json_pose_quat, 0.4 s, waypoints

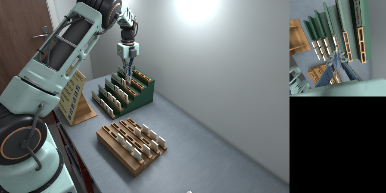R 550 329 1041, 0 0 -100, 100 1 0, 5. Base. Camera 84 -370 1511, 52 62 -58, 78 -62 5
{"arm": {"position": [0.550, 0.329, 1.041], "rotation": [0.003, -0.703, -0.711, -0.001], "gripper": 0.005}, "base": [0.000, 0.000, 0.000]}

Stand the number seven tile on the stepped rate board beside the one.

{"arm": {"position": [0.549, 0.328, 1.005], "gripper": 0.000}}
